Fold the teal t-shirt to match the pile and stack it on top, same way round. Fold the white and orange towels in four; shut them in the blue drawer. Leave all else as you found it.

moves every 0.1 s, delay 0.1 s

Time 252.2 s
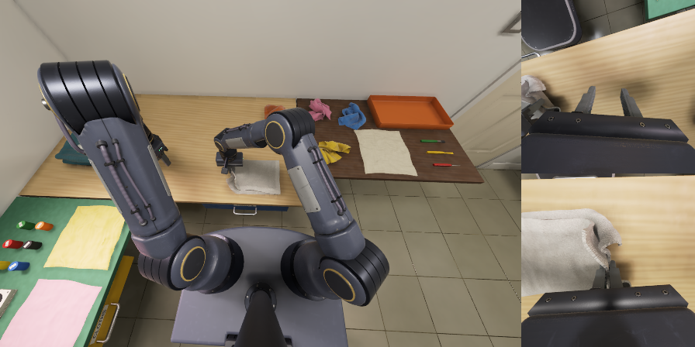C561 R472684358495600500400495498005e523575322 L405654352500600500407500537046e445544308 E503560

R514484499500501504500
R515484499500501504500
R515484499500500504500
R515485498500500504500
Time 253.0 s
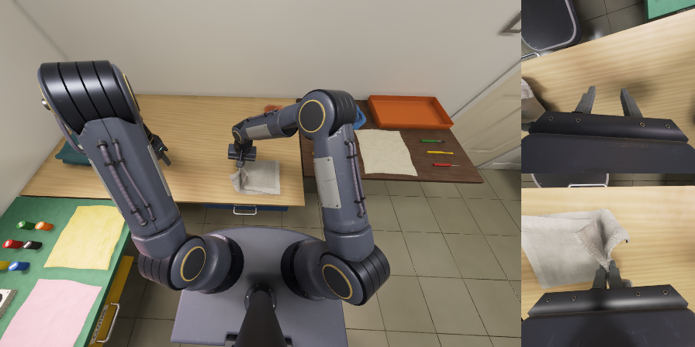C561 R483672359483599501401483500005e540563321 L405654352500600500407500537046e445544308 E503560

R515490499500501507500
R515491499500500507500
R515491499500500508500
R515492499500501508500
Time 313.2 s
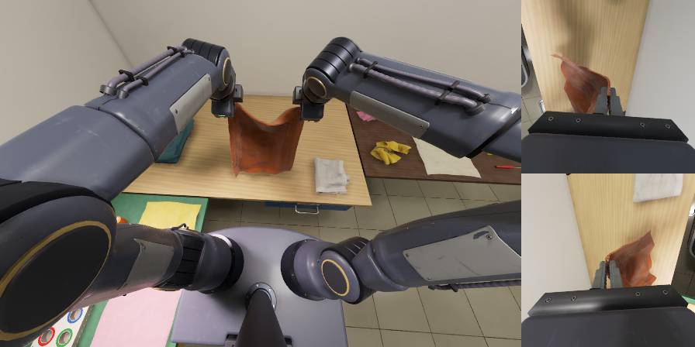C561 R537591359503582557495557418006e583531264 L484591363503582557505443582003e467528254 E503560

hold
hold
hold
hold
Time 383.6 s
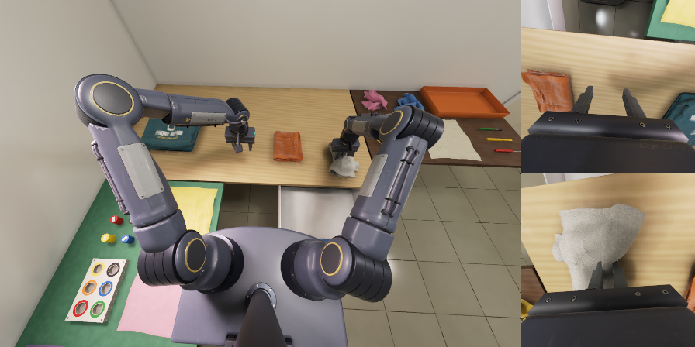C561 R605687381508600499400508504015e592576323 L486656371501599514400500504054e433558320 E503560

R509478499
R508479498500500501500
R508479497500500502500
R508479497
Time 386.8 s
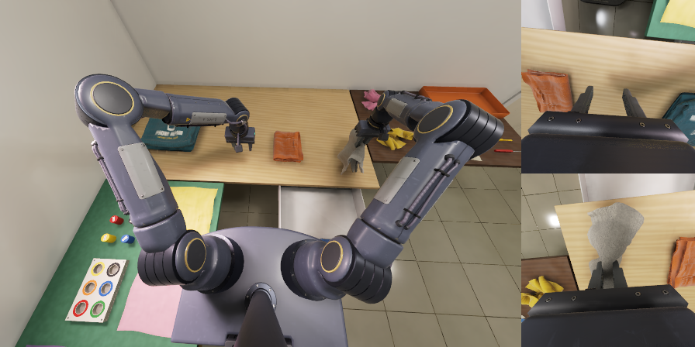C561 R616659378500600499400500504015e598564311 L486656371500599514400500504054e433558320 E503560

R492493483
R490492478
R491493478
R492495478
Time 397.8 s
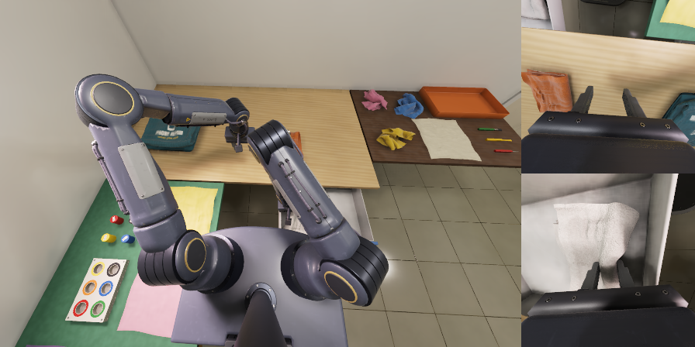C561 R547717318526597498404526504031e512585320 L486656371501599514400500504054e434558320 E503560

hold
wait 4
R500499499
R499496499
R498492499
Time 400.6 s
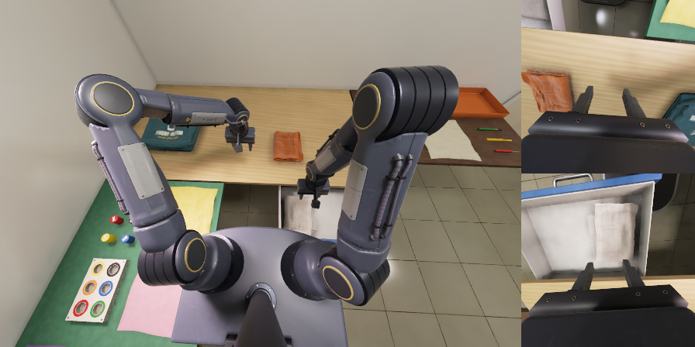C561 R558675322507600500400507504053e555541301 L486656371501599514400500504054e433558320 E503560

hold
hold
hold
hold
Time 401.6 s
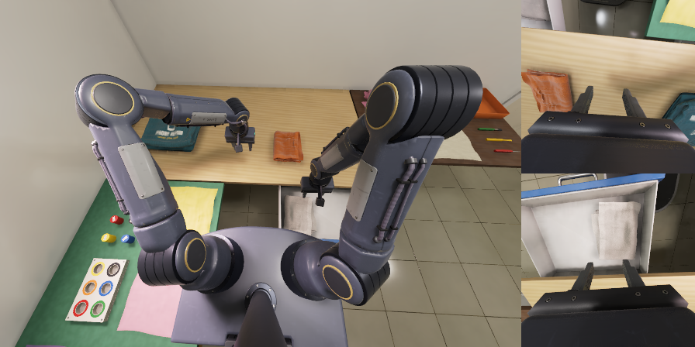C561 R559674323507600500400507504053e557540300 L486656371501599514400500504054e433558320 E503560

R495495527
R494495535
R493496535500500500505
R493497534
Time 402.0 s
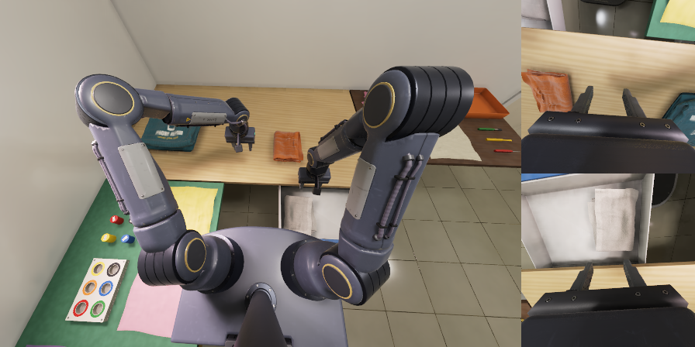C561 R557672334507600499400507504058e557542302 L486656371501599514400500504054e434558320 E503560

R492497534500500499500
R492498533
R491498533
R490498533
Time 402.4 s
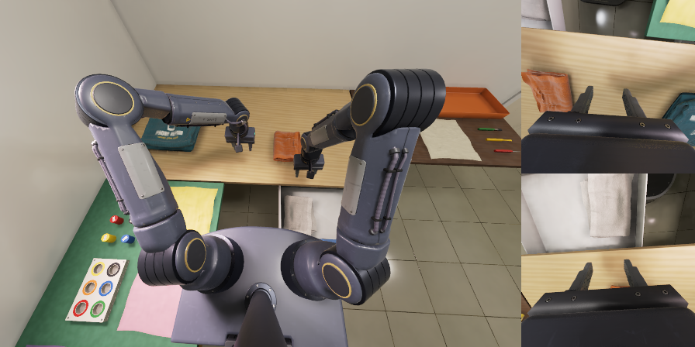C561 R554671348508600499400508504058e555545307 L486656371501599514400500504054e434558320 E503560

R490499532501500500503
R490500532
R490500532500500499500
R489500532
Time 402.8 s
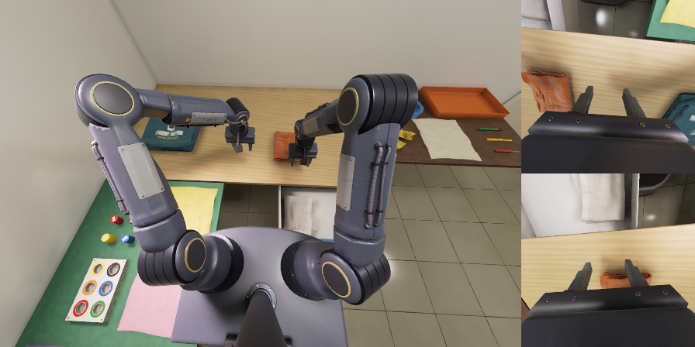C561 R550671362508600499400508504061e553551313 L486656371501599514400500504054e434558320 E503560

R488501532
R488503531
R487503532501500499500
R486504531
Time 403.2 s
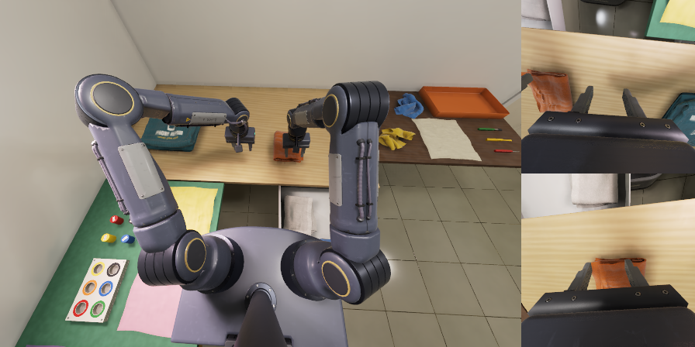C561 R545672375509600499401509504061e550558319 L486656371501599514400500504054e434558320 E503560

R485504531500500499500
R486506531
R485506531
R485507531501500499500
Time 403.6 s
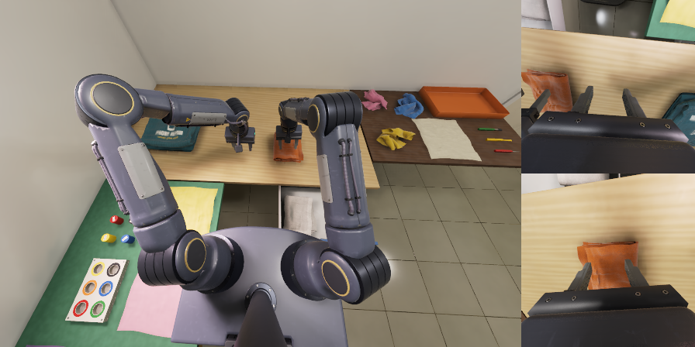C561 R538674388511599498401511504061e545568326 L486656371501599514400500504054e434558320 E503560

R484507531
R483508531
R485507528
R490505517
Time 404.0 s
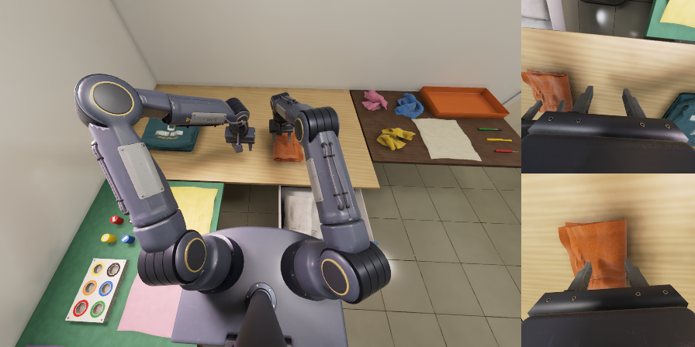C561 R531678403512599499401512504061e540588333 L486656371501599514400500504054e434558320 E503560

R496501506
hold
hold
hold
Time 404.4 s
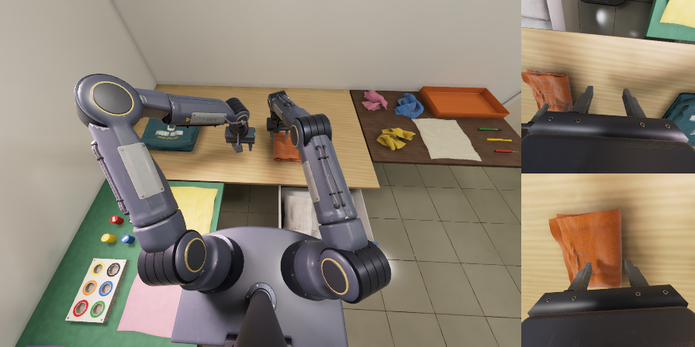C561 R530679405512599499401512504061e540591334 L486656371501599514400500504054e434558320 E503560

hold
hold
R501498498
hold
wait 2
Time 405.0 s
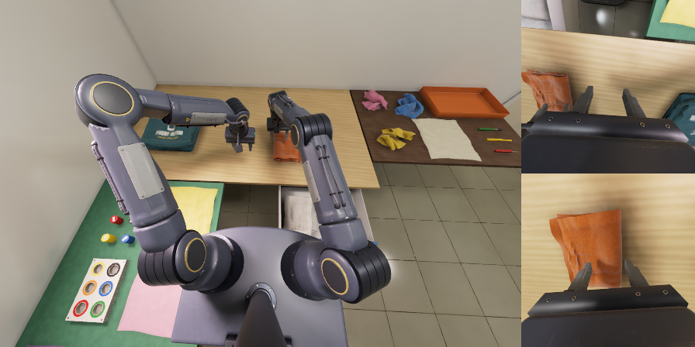C561 R530678404512599499401512504061e540590334 L486656371501599514400500504054e434558320 E503560

R500507498
R500514497
R500517497
R499516498
R499514498
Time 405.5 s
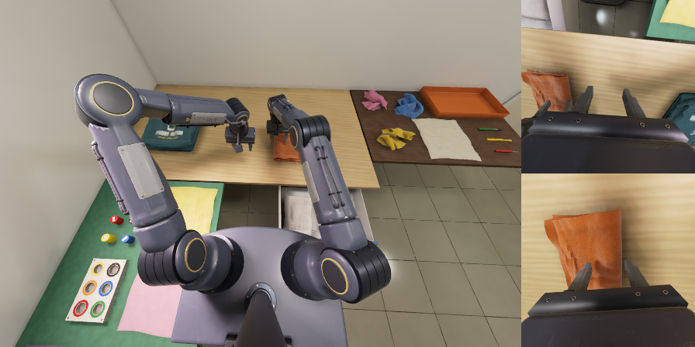C561 R530683404512599499401512504061e539593334 L486656371501599514400500504054e434558320 E503560

R500514497
R501512498
R501511498
R500511499
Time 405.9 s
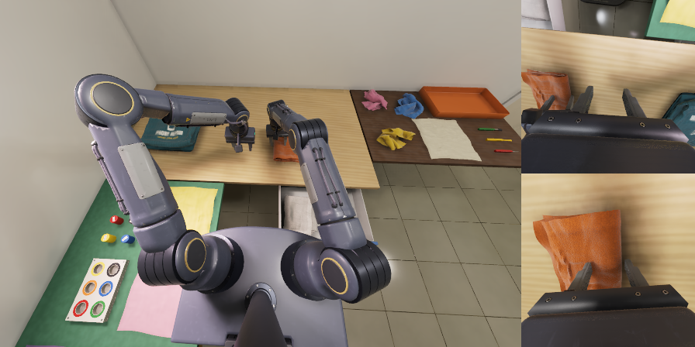C561 R529689403512599499401512504061e539596335 L486656371501599514400500504054e434558320 E503560

R500510499
R500509499
R500507499
R501505499
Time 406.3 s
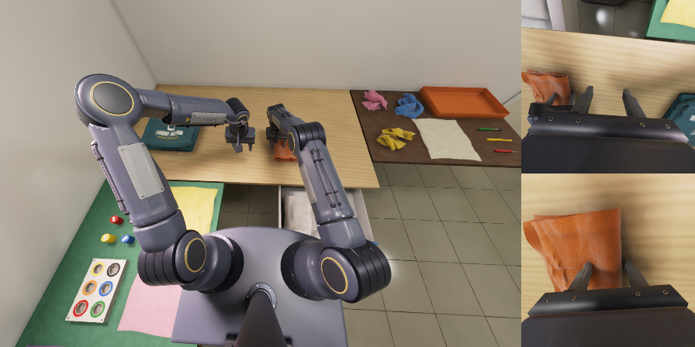C561 R529694403512599499401512504061e539600336 L486656371501599514400500504054e434558320 E503560

R501502499500500500500
R501502499
hold
R501502499500500500497
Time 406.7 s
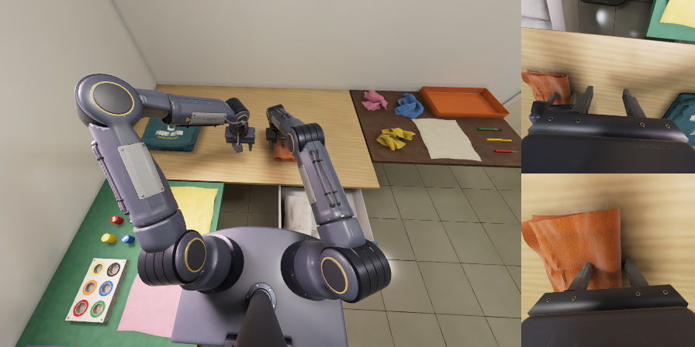C561 R529694404512599499401512504061e538601336 L486656371501599514400500504054e434558320 E503560

R502502499
R503502499500500501493
R503502499
R503502498500500501495
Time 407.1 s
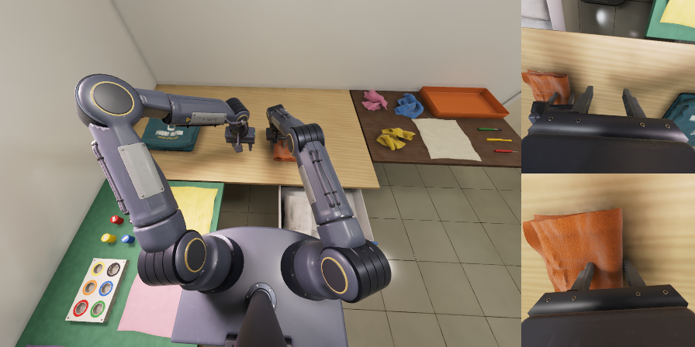C561 R530694404513599499401513505054e539601336 L486656371501599514400500504054e434558320 E503560

R504502498
R503503498500500501496
R504503498
R504503498500500501496
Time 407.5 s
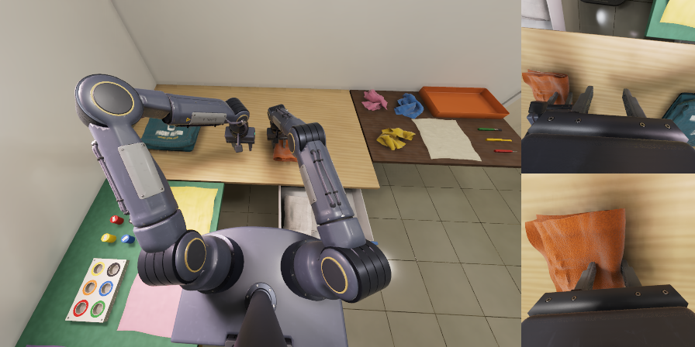C561 R531694404512599499401512505046e539600336 L486656371501599514400500504054e434558320 E503560

R504503498
R504503498500500500496
hold
R504503498500499501496
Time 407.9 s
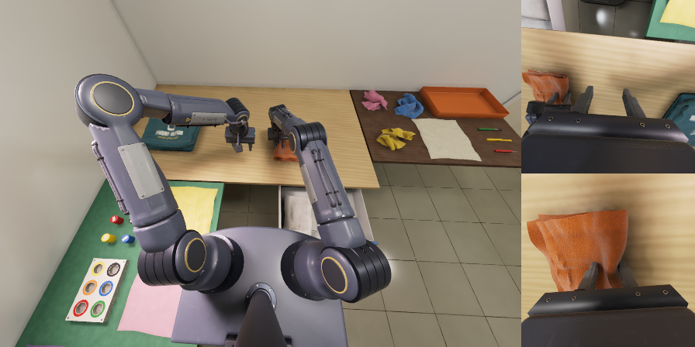C561 R532694404512599499401512505038e540600336 L486656371501599514400500504054e434558320 E503560

hold
R504504498500500501495
R504504498
R504504497499500500495
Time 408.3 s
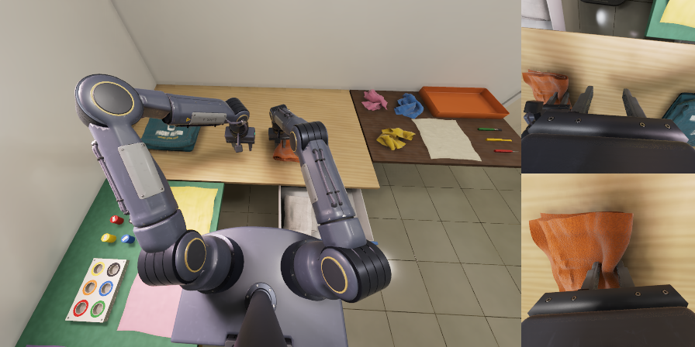C561 R533694404512599500401512504030e540599336 L486656371501599514400500504054e434558320 E503560

R504504497
R504504497499500500495
R504504497
R503504497500500500492
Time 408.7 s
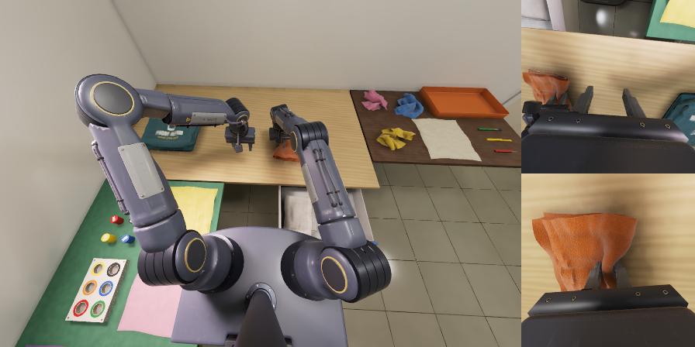C561 R534694404512599499401512504023e541599336 L486656371501599514400500504054e434558320 E503560

R504504497
R503505497500500501491
R504505497
R503505497499500500493
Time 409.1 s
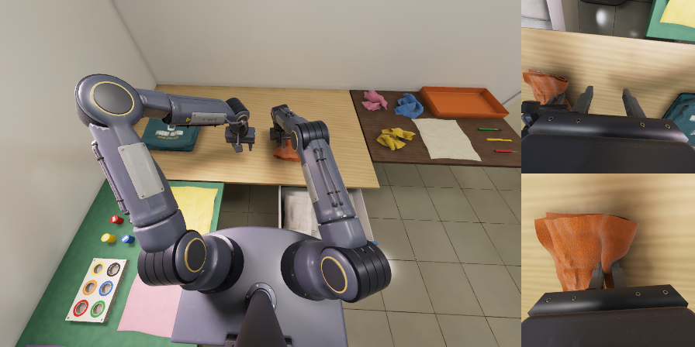C561 R535694404512599500401512504014e541598336 L486656371501599514400500504054e434558320 E503560

R503505497499500500493
R501506497499500500494
R501506497499500500494
R501505497499500500494
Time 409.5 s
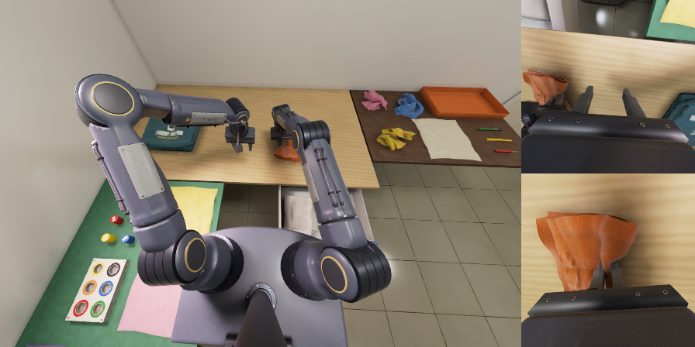C561 R535694404512599500401512504011e542598336 L486656371501599514400500504054e434558320 E503560

R502503496500500501500
R504499496500500503500
R507493496499500503500
R509487496499500503500
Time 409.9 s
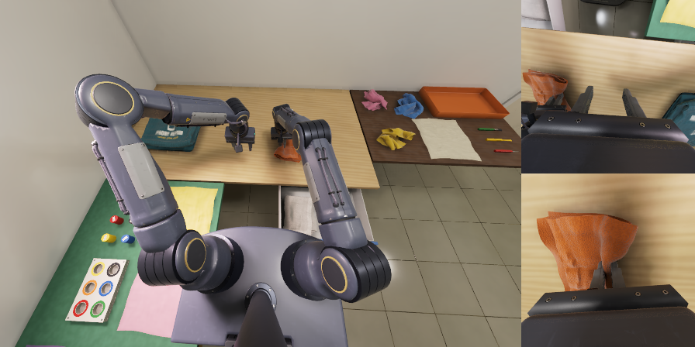C561 R536693404511599500401511504011e543597336 L486656371501599514400500504054e434558320 E503560

R510481497
R511478497500500503500
R512477497500500503500
R511478497500500503500
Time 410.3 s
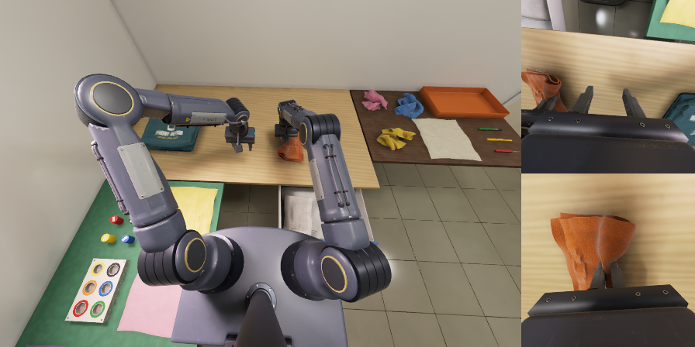C561 R540685403507600499400507504011e548588335 L486656371501599514400500504054e434558320 E503560

R510478498
R510478497500500502500
R510479496
R510478495500500502500
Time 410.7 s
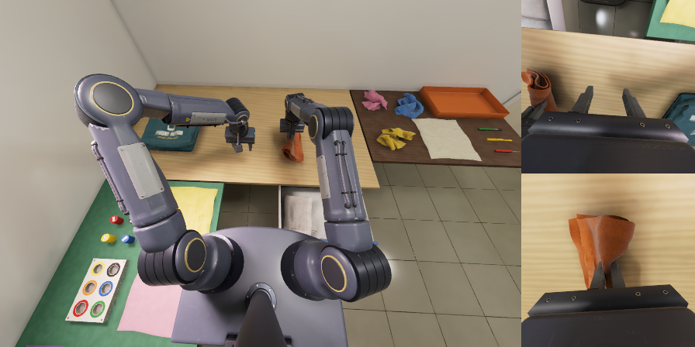C561 R544678402504600499400504505011e551583333 L486656371501599514400500504054e434558320 E503560

R510478495
R510478495500500502500
R510478494
R511477493500500502500
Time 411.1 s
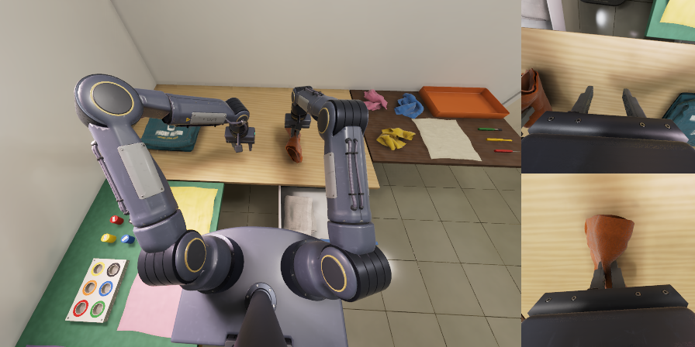C561 R548669401502600499400502505011e555576331 L486656371501599514400500504054e433558320 E503560

R511475493
R510477494500500502500
R506485496
R503495497
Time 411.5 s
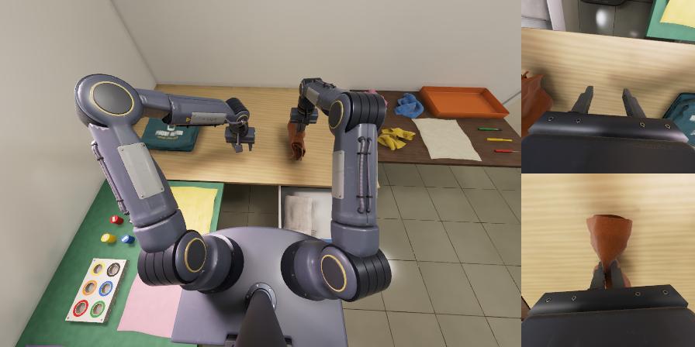C561 R552660398500600500400500505011e558569327 L486656371501599514400500504054e433558320 E503560

hold
R500499499
hold
hold
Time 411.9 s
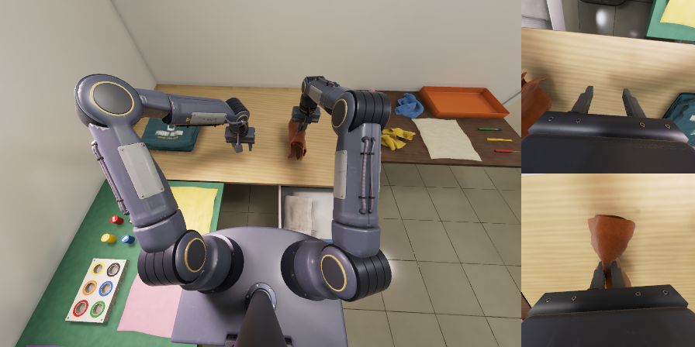C561 R553659398499600499400500505011e559568326 L486656371501599514400500504054e433558320 E503560

hold
hold
hold
hold
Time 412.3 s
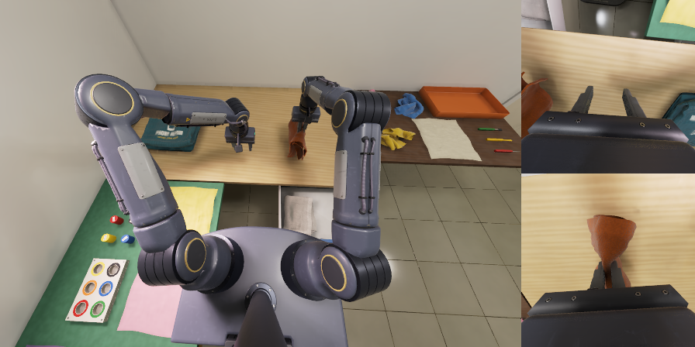C561 R553659398500600499400500505011e559568326 L486656371501599514400500504054e433558320 E503560

hold
hold
hold
hold
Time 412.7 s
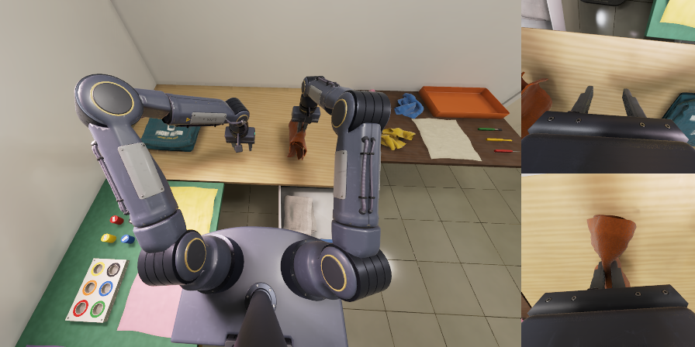C561 R553659398500600499400500505011e559568326 L486656371501599514400500504054e433558320 E503560

hold
hold
hold
hold
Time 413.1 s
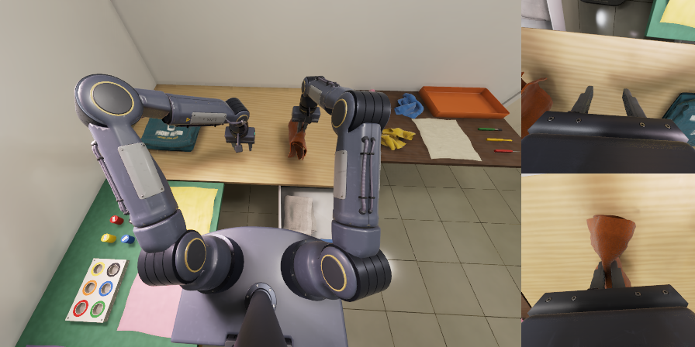C561 R553659398500600499400500505011e559568326 L486656371501599514400500504054e433558320 E503560

hold
hold
hold
hold
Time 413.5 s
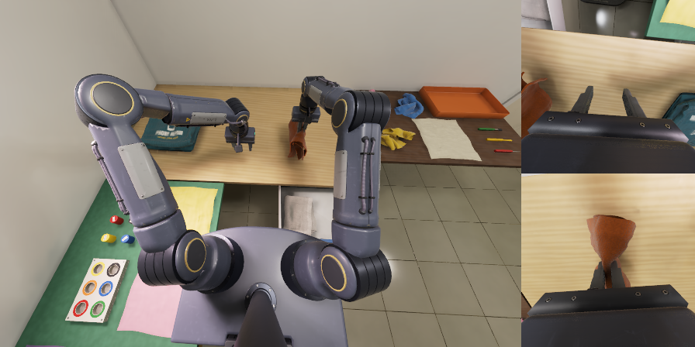C561 R553659398500600499400500505011e559568326 L486656371501599514400500504054e433558320 E503560

hold
R510497487
R520496476
R525495469
R524496469
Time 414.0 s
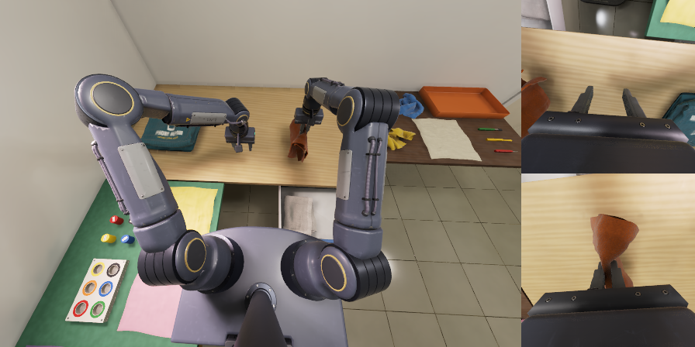C561 R557658393500600500400500505011e562563323 L486656371501599514400500504054e434558320 E503560

R524496469
R523496470
R522497470
R523498469
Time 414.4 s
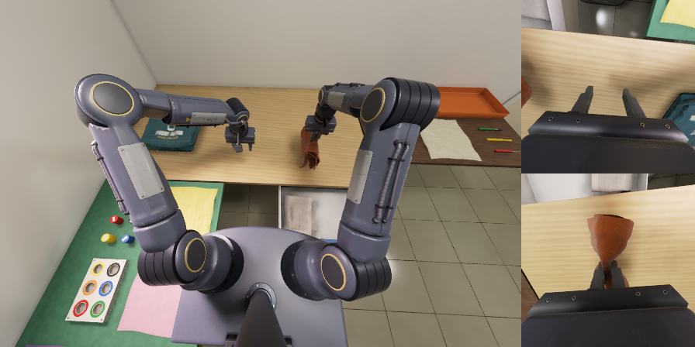C561 R566657381499600500400499505011e568555316 L486656371501599514400500504054e433558320 E503560

R522498469
R522498470
R521498471500500500500
R520499471
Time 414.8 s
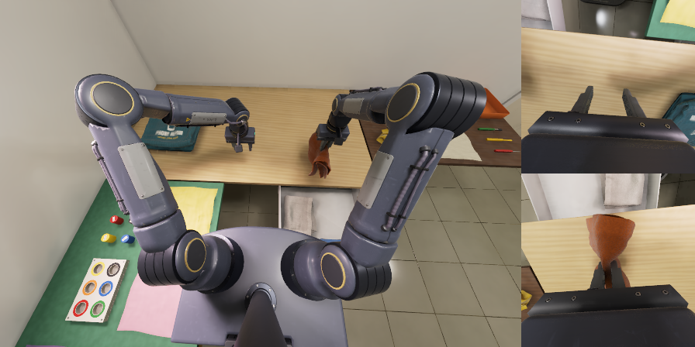C561 R576656369499600500400499505011e574548308 L486656371501599514400500504054e433558320 E503560

R519499471
R520499470
R520500470
R520501470
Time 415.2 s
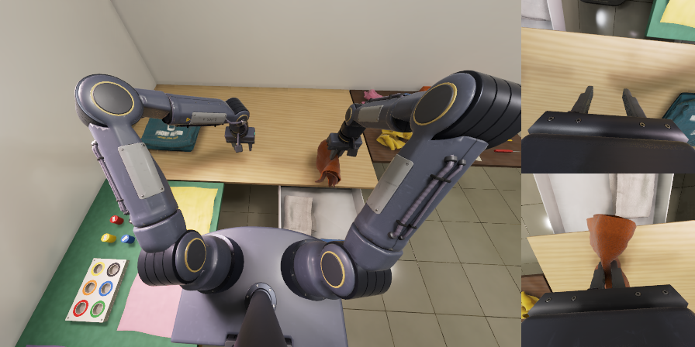C561 R584656358500600500400500504011e579544300 L486656371501599514400500504054e433558320 E503560

R519502470
R519502470
R519503470
R518503471
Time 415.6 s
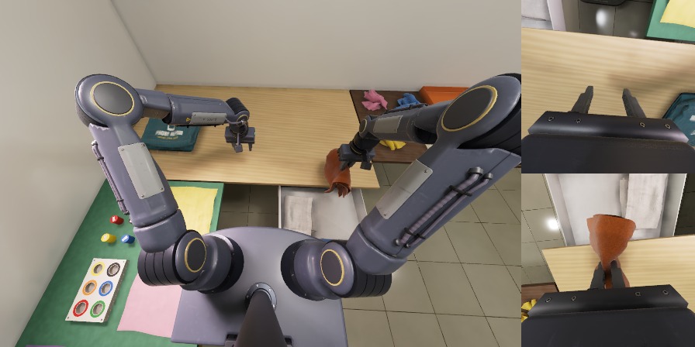C561 R592657345500600500400500504011e583541293 L486656371501599514400500504054e433558320 E503560

R518503471
R517504470
R517505470
R517505470
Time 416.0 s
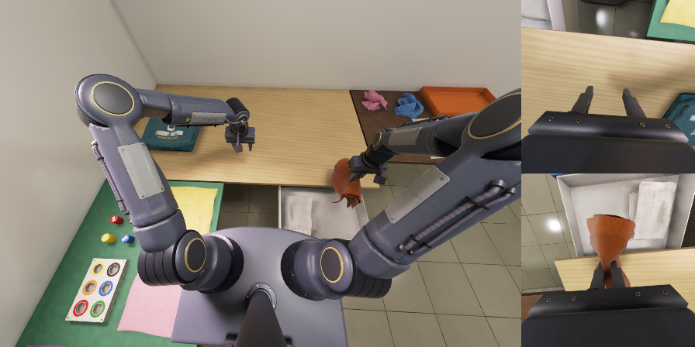C561 R601659332499600500400499504011e588539285 L486656371501599514400500504054e433558320 E503560

R517505471
R516506472
R516507471
R515506472
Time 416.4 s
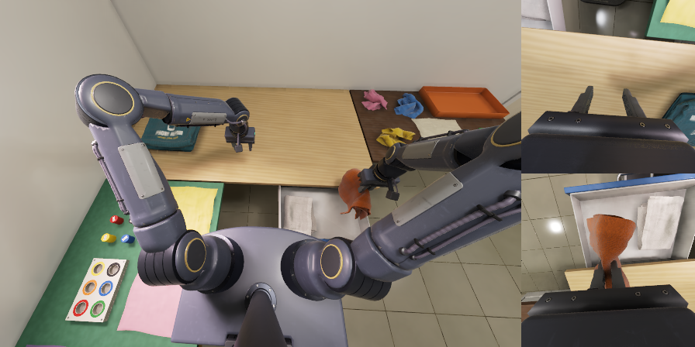C561 R607662322499600500400499504011e590538281 L486656371501599514400500504054e433558320 E503560

R509503482
hold
hold
R499499499
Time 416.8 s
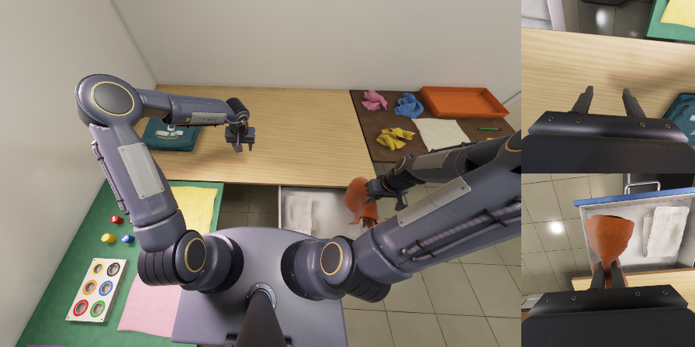C561 R612664315499600500400500505011e592538278 L486656371500599514400500504054e433558320 E503560

hold
hold
hold
hold
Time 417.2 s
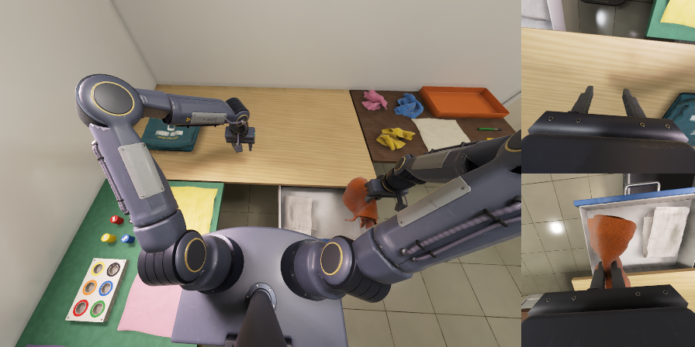C561 R612664315500600500400500504011e592538278 L486656371500599514400500504054e433558320 E503560

hold
hold
hold
hold
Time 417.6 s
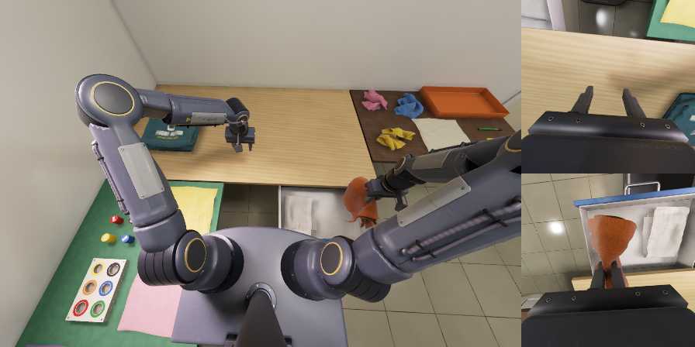C561 R611663315500600500400500505011e592538278 L486656371500599514400500504054e433558320 E503560

hold
hold
hold
hold
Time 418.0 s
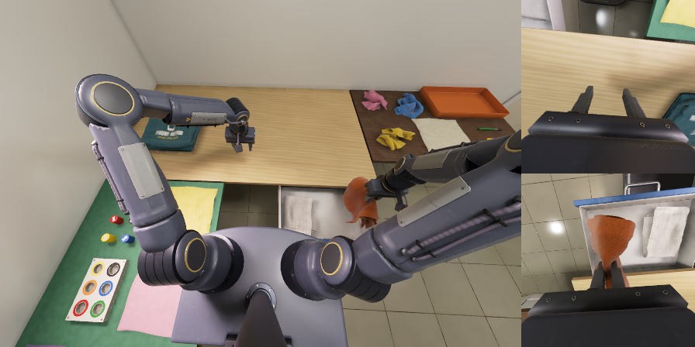C561 R611663315500600500400500505011e592538278 L486656371500599514400500504054e433558320 E503560

hold
hold
hold
hold
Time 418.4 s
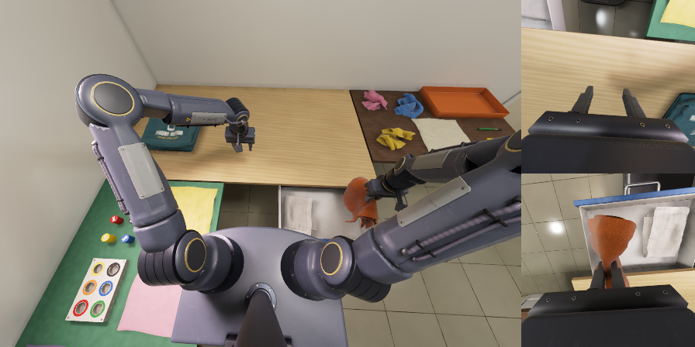C561 R611663315500600500400500505011e592538278 L486656371500599514400500504054e433558320 E503560

hold
hold
hold
hold
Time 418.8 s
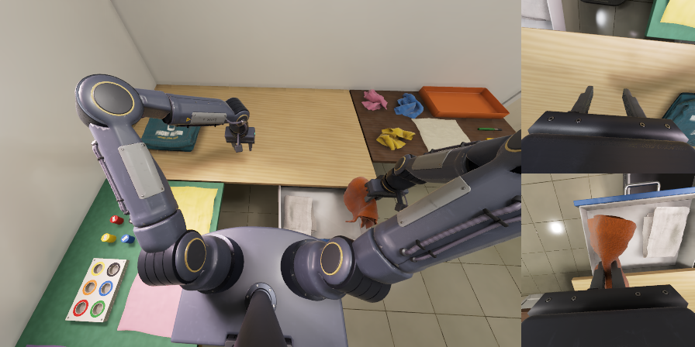C561 R611663315500600500400500505011e592538278 L486656371500599514400500504054e433558320 E503560

hold
hold
hold
R514499498
